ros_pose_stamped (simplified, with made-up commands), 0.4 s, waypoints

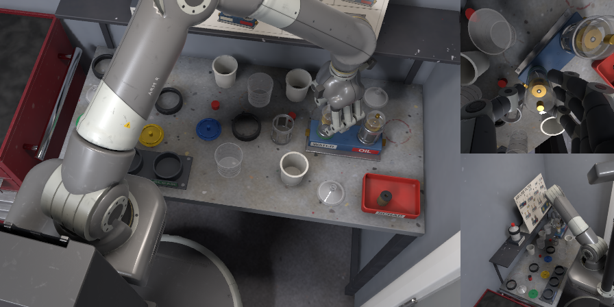R 498 -404 127, -2 -1 -100, -72 -70 3, 43, tips 0 -31 176, 30 24 177, 0 35 178, -30 24 177. Base. Camera -183 -330 1199, 43 12 -90, 24 -97 -1
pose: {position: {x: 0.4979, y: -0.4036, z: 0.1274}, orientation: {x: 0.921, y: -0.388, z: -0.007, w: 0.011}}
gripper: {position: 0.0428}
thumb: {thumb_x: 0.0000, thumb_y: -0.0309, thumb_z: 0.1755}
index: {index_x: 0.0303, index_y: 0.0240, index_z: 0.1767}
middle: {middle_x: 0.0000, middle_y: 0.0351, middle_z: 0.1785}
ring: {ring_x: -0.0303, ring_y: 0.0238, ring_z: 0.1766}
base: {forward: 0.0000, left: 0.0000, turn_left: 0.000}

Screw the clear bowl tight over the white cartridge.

pose: {position: {x: 0.4984, y: -0.4055, z: 0.1254}, orientation: {x: 0.680, y: -0.733, z: -0.010, w: 0.006}}
gripper: {position: 0.0284}
thumb: {thumb_x: 0.0000, thumb_y: -0.0218, thumb_z: 0.1725}
index: {index_x: 0.0303, index_y: 0.0248, index_z: 0.1768}
middle: {middle_x: 0.0000, middle_y: 0.0217, middle_z: 0.1757}
ring: {ring_x: -0.0303, ring_y: 0.0237, ring_z: 0.1767}
